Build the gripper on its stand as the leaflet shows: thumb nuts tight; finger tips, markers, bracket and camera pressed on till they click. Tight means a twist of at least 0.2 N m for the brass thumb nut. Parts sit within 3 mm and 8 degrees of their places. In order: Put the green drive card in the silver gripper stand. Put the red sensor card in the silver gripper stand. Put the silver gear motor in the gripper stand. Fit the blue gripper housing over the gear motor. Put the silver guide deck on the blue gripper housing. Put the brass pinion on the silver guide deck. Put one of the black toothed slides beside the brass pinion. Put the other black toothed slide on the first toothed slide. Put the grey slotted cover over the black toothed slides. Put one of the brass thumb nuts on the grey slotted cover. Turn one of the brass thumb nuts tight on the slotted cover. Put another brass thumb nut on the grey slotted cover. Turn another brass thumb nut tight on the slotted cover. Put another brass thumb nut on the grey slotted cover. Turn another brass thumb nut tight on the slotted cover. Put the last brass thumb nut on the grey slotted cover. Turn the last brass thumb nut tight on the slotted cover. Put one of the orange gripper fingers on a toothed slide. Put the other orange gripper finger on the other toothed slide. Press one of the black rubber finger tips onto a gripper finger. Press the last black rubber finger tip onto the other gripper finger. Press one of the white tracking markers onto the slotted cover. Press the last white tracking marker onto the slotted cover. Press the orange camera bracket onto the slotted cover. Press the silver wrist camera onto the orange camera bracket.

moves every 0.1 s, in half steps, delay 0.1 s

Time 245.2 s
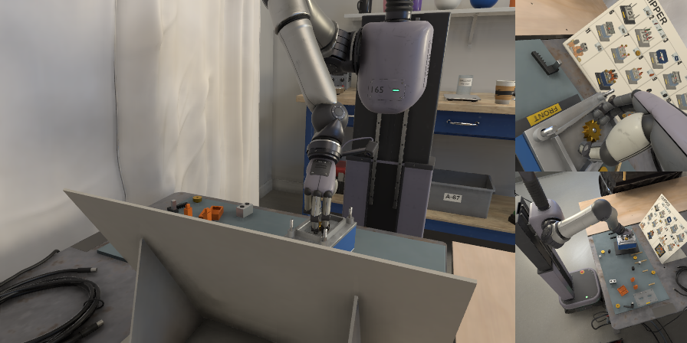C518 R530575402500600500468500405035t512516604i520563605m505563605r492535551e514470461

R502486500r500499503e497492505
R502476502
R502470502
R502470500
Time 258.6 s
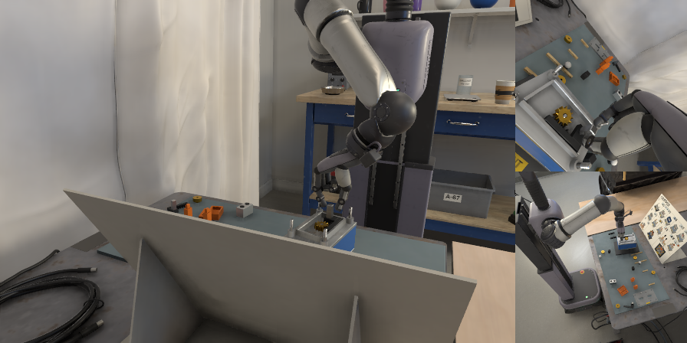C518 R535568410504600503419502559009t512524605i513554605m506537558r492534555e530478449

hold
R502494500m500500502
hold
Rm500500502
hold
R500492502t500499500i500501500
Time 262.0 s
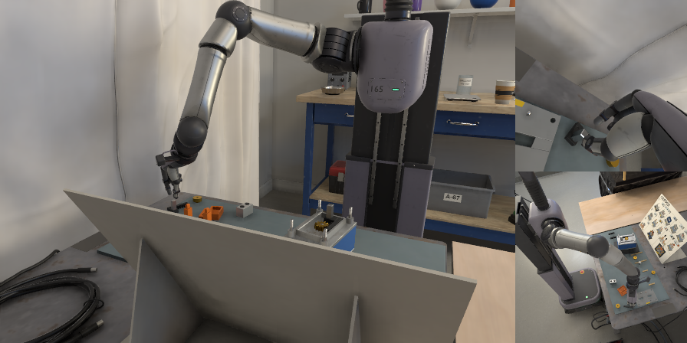C518 R444589475500600500435500576010t512523605i513556605m506536562r492534555e487482490

hold
hold
R504498499
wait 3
R504510499500502500500
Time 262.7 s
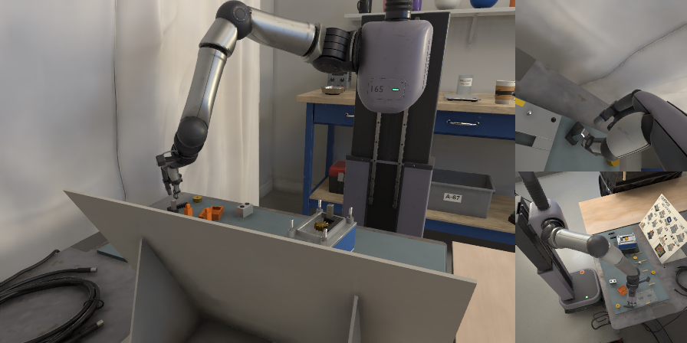C518 R445589475500600500435500576010t512523605i513556605m506536562r492534555e487482490

R504524499
R502532498
R502530500
R502520500
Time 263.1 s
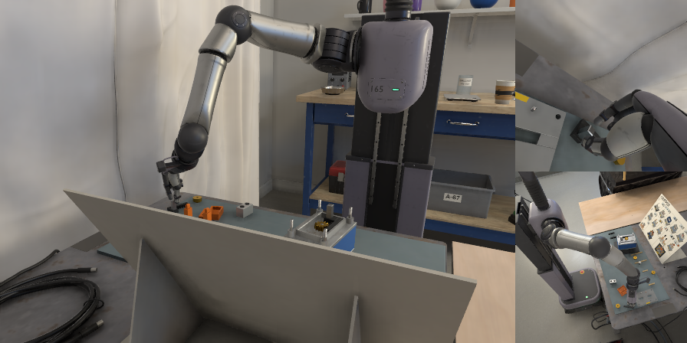C518 R445593475500600500436500577010t512523605i513556605m506536562r492534555e486485488

hold
hold
Rt500504500i500497500
Rt500505500i500496500
Rt500505500i500496500
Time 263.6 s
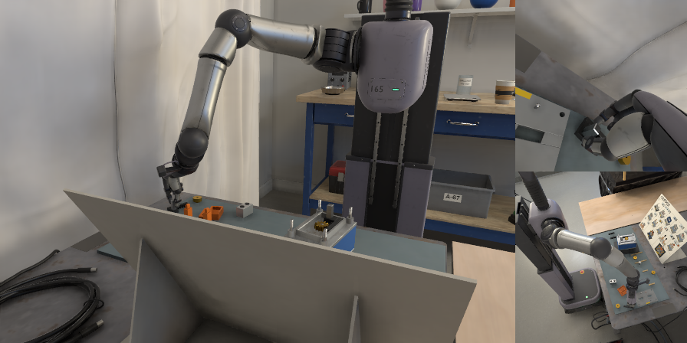C518 R445595475500600500436500577010t512524605i513555605m506536562r492534555e486488487

Rt500505500i500496500
Rt500505500i500496500
Rt500505500i500496500
Rt500500499
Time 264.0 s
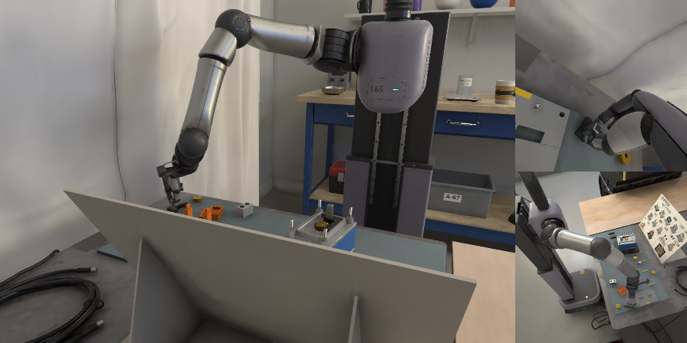C518 R445595475500600500436500577002t513530605i513551605m506536562r492534555e486488487

Rt501504498i501496498
Rt501506498i501494498m500500498r500500498
Rt501507498m500500497
Rr500500497
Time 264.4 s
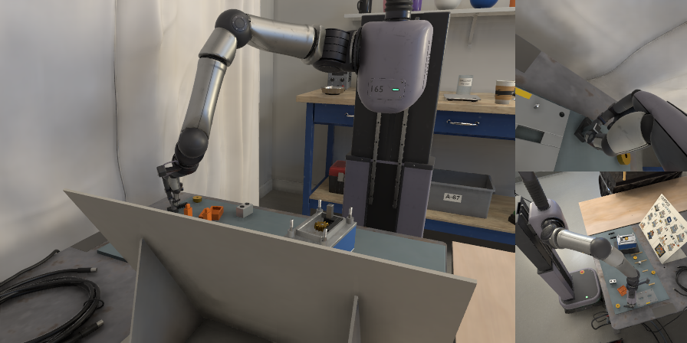C518 R445595475500600500436500577000t513530604i513549605m506537562r492534555e486488487

Rm500500497
Rm500500497r500500498
hold
R502496500
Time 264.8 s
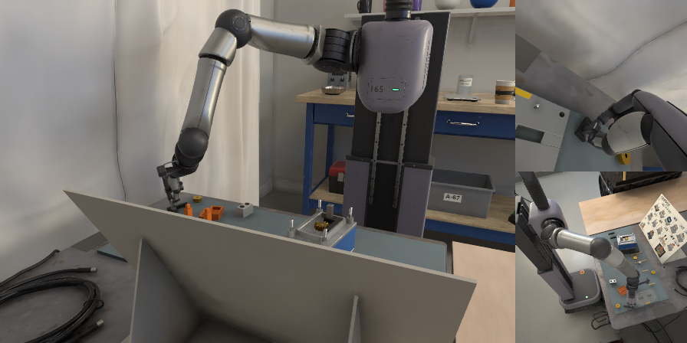C518 R445595475500600500436500577000t513531604i513549605m506537558r492534552e486488487

R502482498m500500499r500501498
R505462497
R513440488
R525428479500498500500
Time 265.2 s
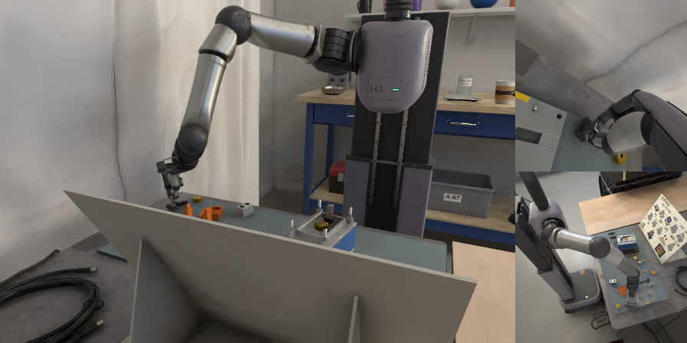C518 R445591474500600500436500577000t513531604i513550605m506537556r492535550e486485488

R546430456500496500500
R568440436500494500500e530450473
R584456419500492500500
R589466412502492500500
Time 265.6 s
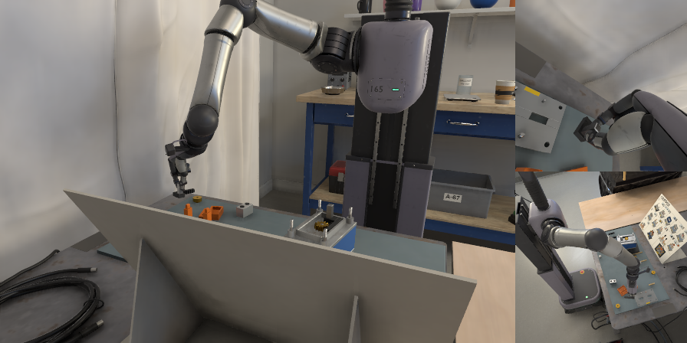C518 R453580466500600499434500575000t513531604i513550605m506537556r492535549e489476488

R592474411500492500500
R594476411500492500500
R594476411500492498500
R596476411500492498500
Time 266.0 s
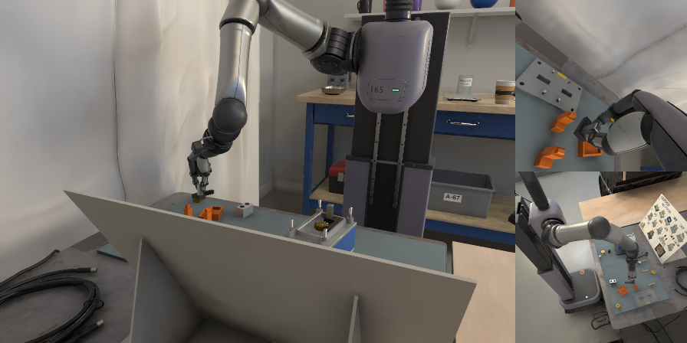C518 R469575450500600500430500572000t513531604i513550605m506537556r492535549e496472479

R594476411500492500500
R594476411500492500500
R594476411500492500500
R594476409500492500500
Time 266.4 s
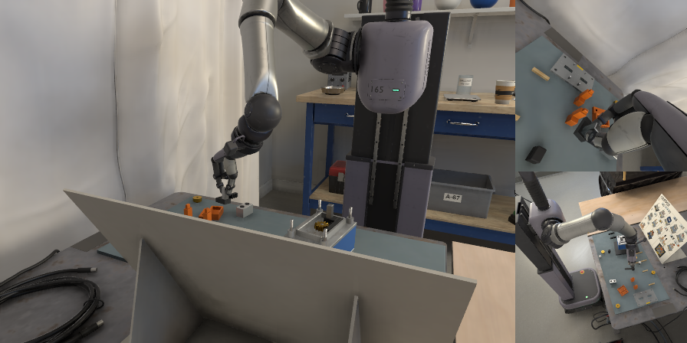C518 R485571434500600500427500568000t513531604i513550605m506537556r492535549e504471469

R594476409500492500500
R596476411500492500500
R596476411498492498500e564516448
R596476411498492500500
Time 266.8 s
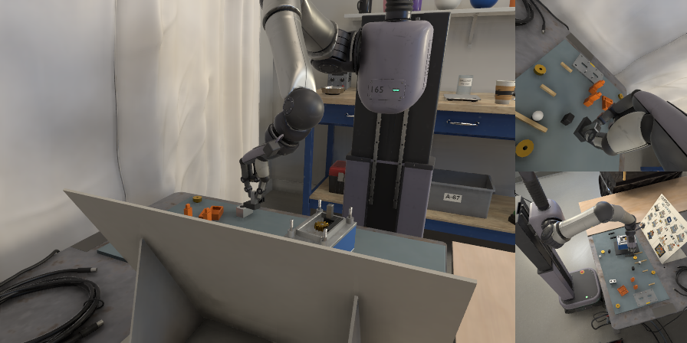C518 R501567418500600500424499564000t513531604i513550605m506537556r492535549e513473460

R594476411500492500500
R593478413500492500500
R584484421500492500500
R573494433498494500500
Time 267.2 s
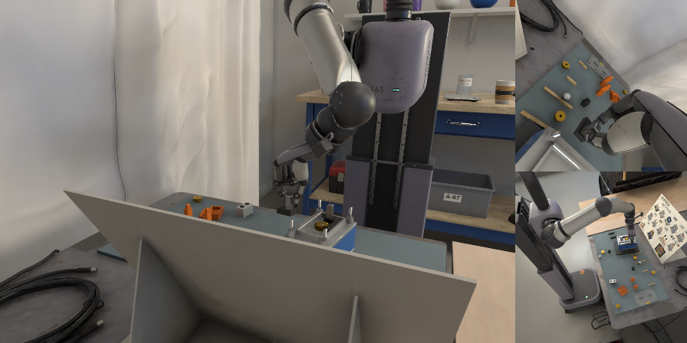C518 R517564402500600501421499561000t513531604i513550605m506537556r492535549e525478451

R548508457498496500500
R525520479
R509518494
hold
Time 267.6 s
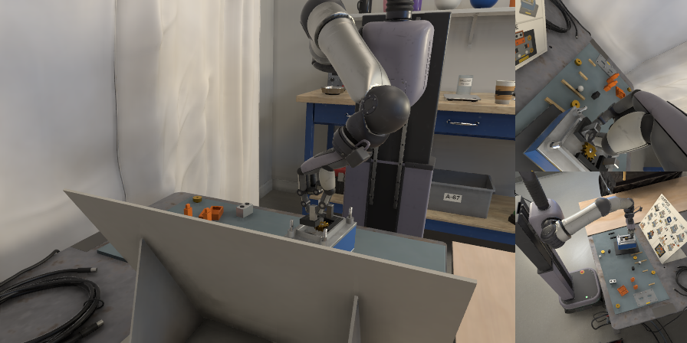C518 R525565395500600500419500559000t513531604i513550605m506537556r492535549e533485446

hold
hold
hold
Rt500505499i501494498m500500499
R500498502
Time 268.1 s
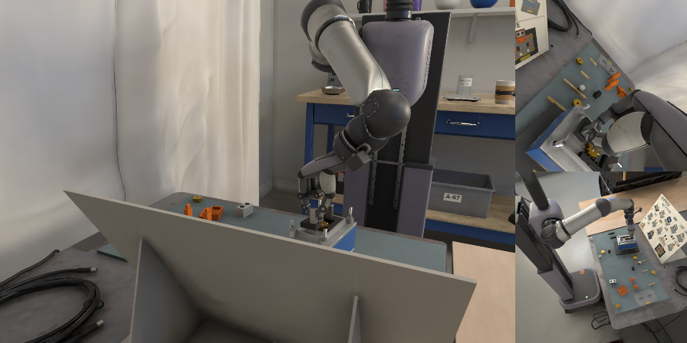C518 R525566395500600500419500559000t513531604i513550605m506537556r492535549e533486446

R498498502
hold
hold
hold
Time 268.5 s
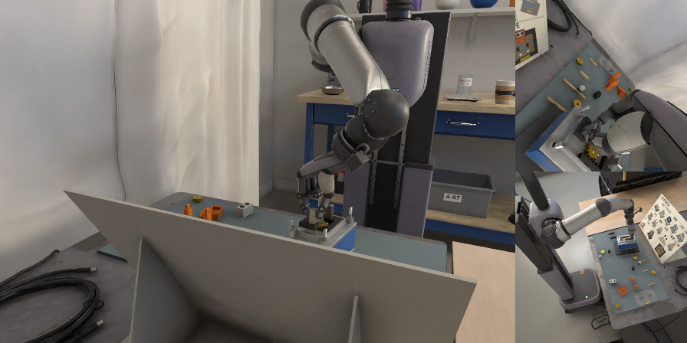C518 R525566395500600500419500559000t512530605i513549605m506537556r492535549e533486446

R504502501508502500500
R506508501515502499500
R505514503513502498500
R504516503506502499500
R502516502
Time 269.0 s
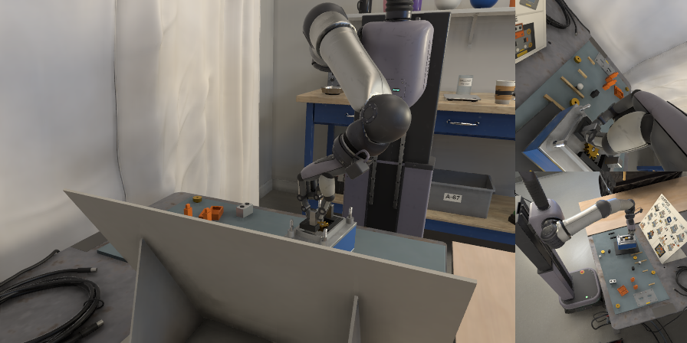C518 R525567395501600506420497559000t512530605i513549605m506537556r492535549e535490445

R502514502
hold
R502504500
hold
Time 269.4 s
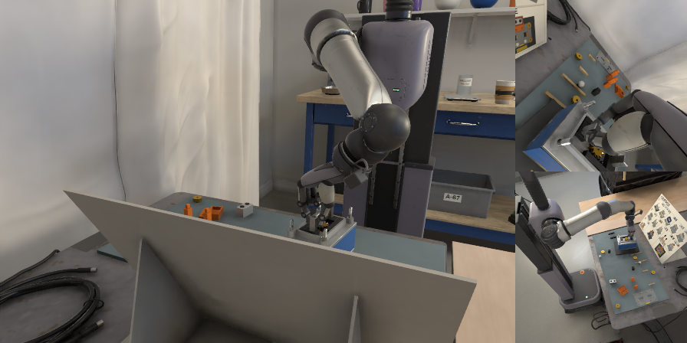C518 R525570395501600507420497560000t512530605i513549605m506537556r492535549e535492444

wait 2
Rt500503499i500497499
Rt501500500i500499500
Rt500498500i500502500
Rt500497500i500503500
Rt500496500i500504500
Rt500496500i500504500
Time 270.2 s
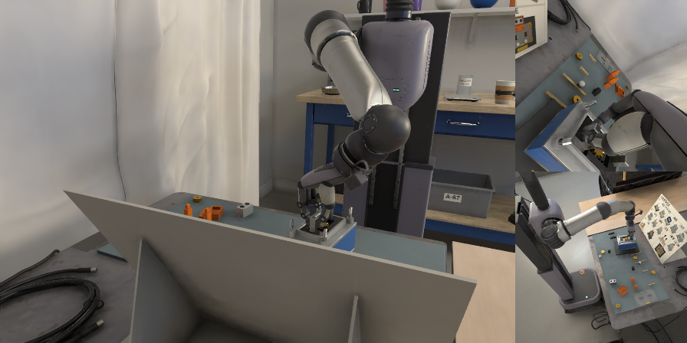C518 R525570395501600506420497560003t512529605i513551605m506537556r492535549e535493444

Rt500496500i499502500m500500502r500499502
Rm500501503r500499504
Rm500500504r500499505
Rm499501503
